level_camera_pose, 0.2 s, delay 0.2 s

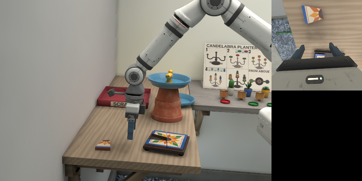R 2 526 1248, -4 100 0, 9 0 100, 87. Camera 597, 1 28 96, 100 -3 0
R500632562496600500509500600087

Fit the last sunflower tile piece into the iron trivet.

R479632562499600500498500600087
